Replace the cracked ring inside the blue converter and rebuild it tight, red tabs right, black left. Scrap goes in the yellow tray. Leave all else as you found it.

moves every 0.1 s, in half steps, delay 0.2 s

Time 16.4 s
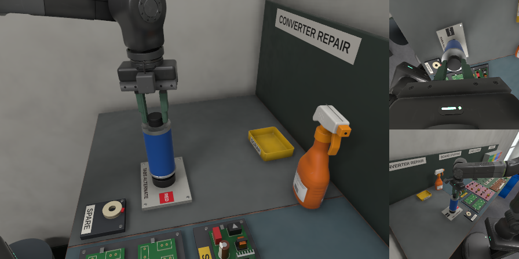C534 R475578374500600500600500509033e402486327

R497498500500390500500
R496498499500390500500
R496498499500390500500
R496498499500390500500
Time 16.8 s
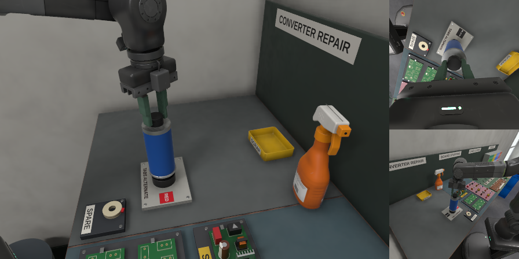C534 R475578374500600500561500579033e402486327

R496498499498390499500
R496498499498390499500
R496498499500390500500
R497498497499390502500
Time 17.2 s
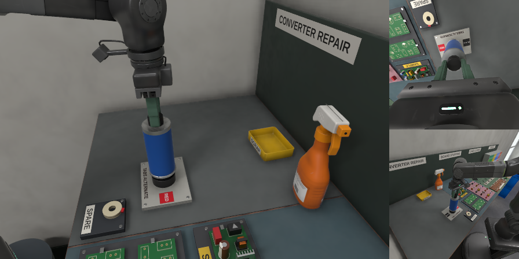C534 R475578374501600500483500599033e402486327

R497498497498390499500
R497498497498390499500
R497498497498390499500
R497498497498390499500
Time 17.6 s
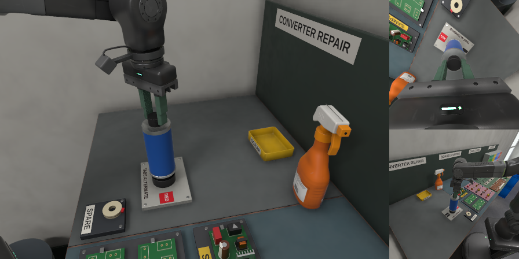C534 R475578374500600501411500546033e402486327

R497498497498390499500
R497498497498390499500
R497498497498390499500
R497498497501390498500
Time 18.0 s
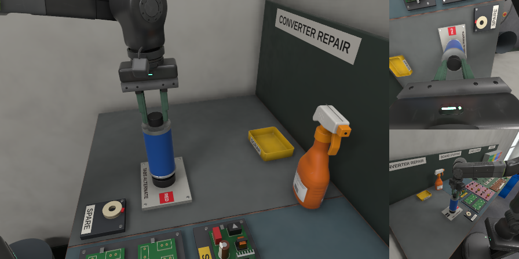C534 R475578374500600500403500476033e402486327

R498498496501390498500
R498498496500390500500
R500498497500390500500
R498498499501390498500
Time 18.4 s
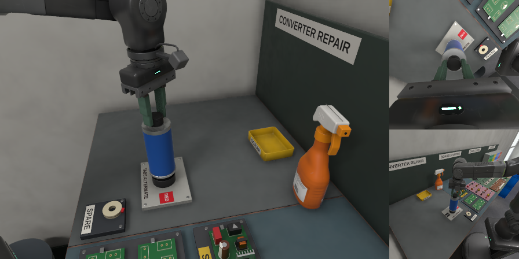C534 R475577374500600500451500413033e402486327

R498498499501390498500
R498498499500398500510
R498498499500436500500
R498498499500476500500
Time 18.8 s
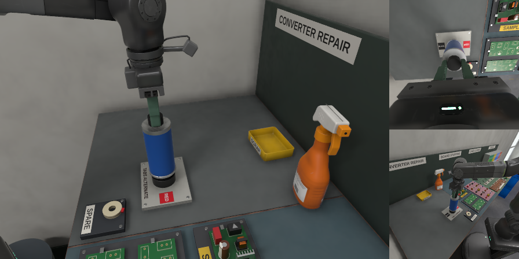C534 R475577374500600500530500405033e402486327

hold
hold
hold
R498498499500508500500
